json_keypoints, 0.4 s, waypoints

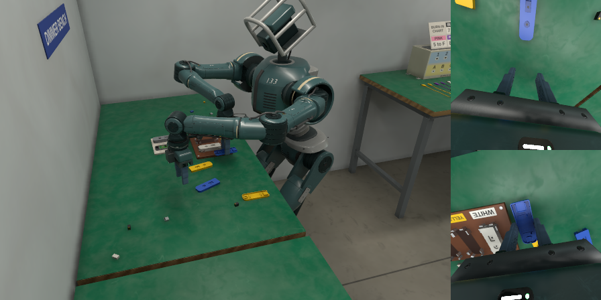R 319 28 854, 1 0 -100, 20 98 0, 33. L 573 174 893, 0 0 -100, 1 100 0, 43. Base. Camera 906 1101 1560, -41 -76 -50, -87 49 -2
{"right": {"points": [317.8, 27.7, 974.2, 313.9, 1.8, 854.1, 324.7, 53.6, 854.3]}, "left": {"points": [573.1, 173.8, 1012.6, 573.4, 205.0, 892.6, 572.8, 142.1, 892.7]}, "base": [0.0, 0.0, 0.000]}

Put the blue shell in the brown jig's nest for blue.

{"right": {"points": [310.2, -113.8, 993.0, 306.5, -136.1, 873.0, 316.9, -92.1, 873.0]}, "left": {"points": [573.0, 173.3, 1012.8, 573.3, 204.6, 892.7, 572.7, 141.7, 892.8]}, "base": [0.1, -0.1, 0.000]}
